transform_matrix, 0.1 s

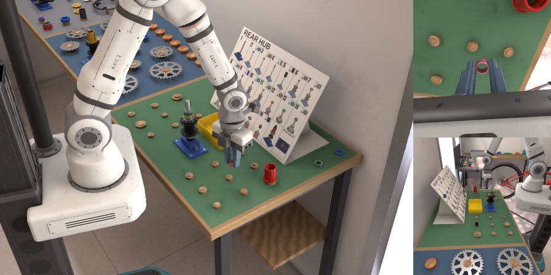R 435 -22 89, 0 -1 -100, 53 -85 0, 19. Camera 106 -1068 1023, 19 77 -61, 97 -26 -3
matrix: 0.847 0.532 0.001 0.435 0.532 -0.847 -0.005 -0.022 -0.002 0.005 -1.000 0.089; gripper: 0.019

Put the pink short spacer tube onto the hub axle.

matrix: 0.847 0.532 -0.003 0.418 0.532 -0.847 0.000 0.022 -0.003 -0.001 -1.000 0.122; gripper: 0.015
